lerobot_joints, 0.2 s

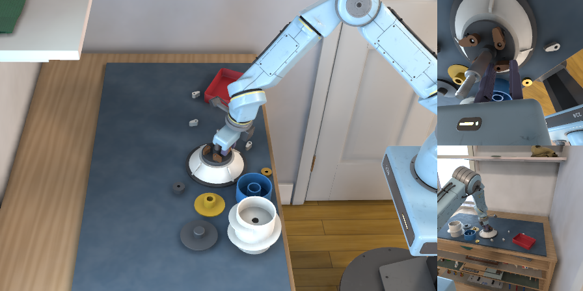R joints 28 47 33 99 -61 46 -122, 617 -80 83, 14 -11 -98, -61 -79 0, 25. Torso joints 530. Base. Camera 732 1052 1158, -5 -72 -69, -100 4 4
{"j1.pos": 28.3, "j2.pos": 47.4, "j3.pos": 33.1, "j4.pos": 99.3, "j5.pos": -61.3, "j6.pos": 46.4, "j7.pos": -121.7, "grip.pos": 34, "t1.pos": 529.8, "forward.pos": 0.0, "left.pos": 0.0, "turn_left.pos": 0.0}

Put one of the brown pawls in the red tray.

{"j1.pos": 29.3, "j2.pos": 45.0, "j3.pos": 34.8, "j4.pos": 98.7, "j5.pos": -59.4, "j6.pos": 49.5, "j7.pos": -125.0, "grip.pos": 0, "t1.pos": 529.9, "forward.pos": -0.1, "left.pos": 0.0, "turn_left.pos": 0.0}
